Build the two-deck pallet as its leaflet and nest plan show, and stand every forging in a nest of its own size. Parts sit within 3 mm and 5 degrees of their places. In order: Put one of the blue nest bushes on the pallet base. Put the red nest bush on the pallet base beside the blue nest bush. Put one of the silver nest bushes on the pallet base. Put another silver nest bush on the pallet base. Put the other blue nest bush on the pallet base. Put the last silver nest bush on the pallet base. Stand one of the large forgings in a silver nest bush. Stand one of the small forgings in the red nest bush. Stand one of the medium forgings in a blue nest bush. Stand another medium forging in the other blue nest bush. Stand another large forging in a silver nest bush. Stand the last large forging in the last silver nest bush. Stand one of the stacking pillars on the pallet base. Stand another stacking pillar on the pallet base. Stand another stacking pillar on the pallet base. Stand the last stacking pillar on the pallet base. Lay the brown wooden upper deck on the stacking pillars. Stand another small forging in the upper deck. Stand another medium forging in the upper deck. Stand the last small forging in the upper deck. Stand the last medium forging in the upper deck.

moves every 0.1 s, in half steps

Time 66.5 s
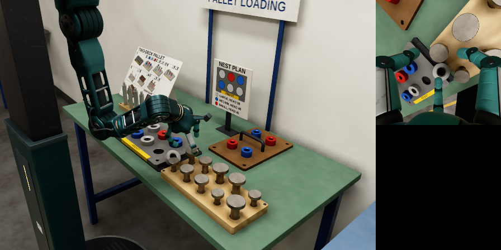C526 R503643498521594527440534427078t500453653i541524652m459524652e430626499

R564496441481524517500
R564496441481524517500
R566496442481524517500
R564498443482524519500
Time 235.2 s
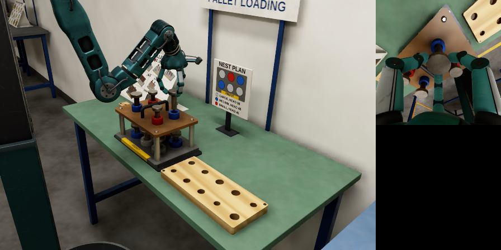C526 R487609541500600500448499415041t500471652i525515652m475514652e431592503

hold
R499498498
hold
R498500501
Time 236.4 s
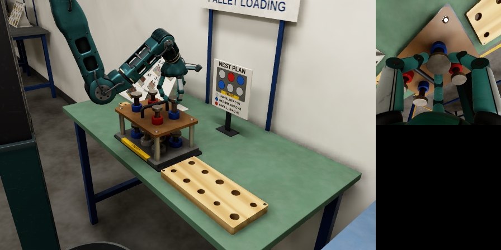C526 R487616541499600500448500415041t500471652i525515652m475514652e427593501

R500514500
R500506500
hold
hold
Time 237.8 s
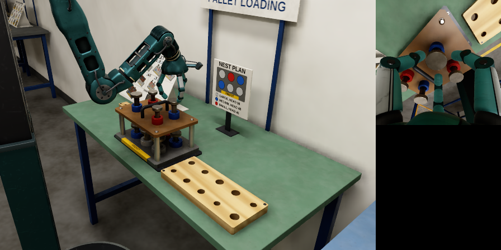C526 R488612538500600500444500417058t500462653i533519653m467519652e429592501

R542462442500520500500
R545466434500522500500
R546466431500524500500
R546466431498524501500
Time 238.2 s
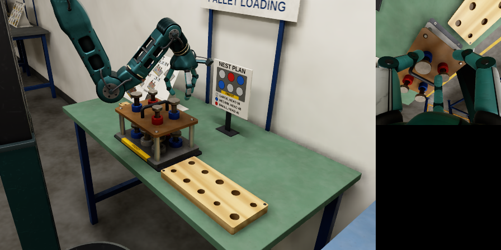C526 R498604525500600501432501427062t500461653i534519653m466520652e438590499

R544468437498522501500
R536480449498518501500
R525494463500514500500
R513500479
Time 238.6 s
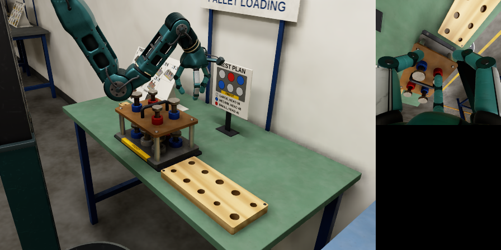C526 R506600514500600501422500437062t500461653i534519653m466520652e445588496

hold
R500500500497500499500
hold
hold
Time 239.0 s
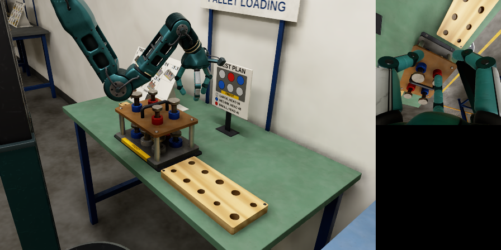C526 R506600513500600500422500438062t500461653i534519653m466520652e445588496

hold
hold
hold
hold
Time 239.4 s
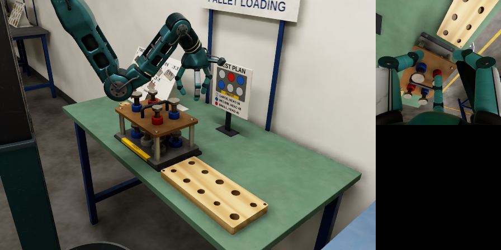C526 R506600513500600500422500438062t500461653i534519653m466520652e445588496

hold
hold
hold
hold
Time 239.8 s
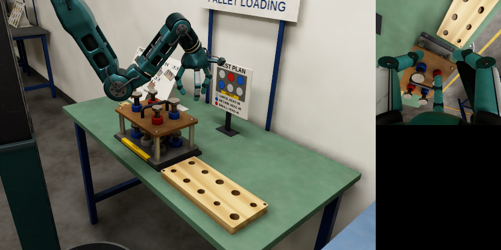C526 R506600513500600500422500438062t500461653i534519653m466520652e445588496

done
